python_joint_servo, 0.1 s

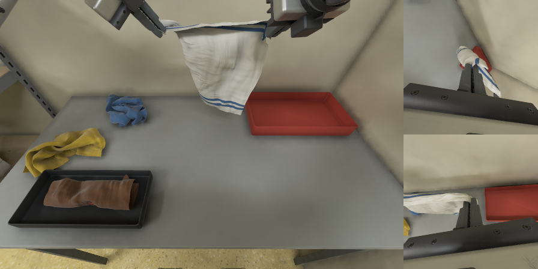R joints 120 49 -102 115 -111 65 64, 531 -155 358, 75 13 -64, 17 -99 0, 2. L joints 84 34 -51 96 78 -87 -85, 536 95 359, 46 -44 -78, 46 -63 63, 3. Torso joints 417. Base. Head 0 49. Camera 118 0 488, 66 0 -75, 0 -100 0
right.servo_j([2.100, 0.855, -1.777, 2.006, -1.932, 1.137, 1.113])
right.gripper.move(0.002)
left.servo_j([1.459, 0.601, -0.896, 1.678, 1.365, -1.523, -1.487])
left.gripper.move(0.003)
torso.move(0.417)
base.move(0.000, 0.000, 0.000)
head.move(-0.001, 0.850)

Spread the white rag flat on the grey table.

right.servo_j([2.101, 0.858, -1.778, 2.007, -1.935, 1.143, 1.118])
right.gripper.move(0.000)
left.servo_j([1.443, 0.603, -0.869, 1.652, 1.395, -1.528, -1.375])
left.gripper.move(0.000)
head.move(-0.001, 0.853)
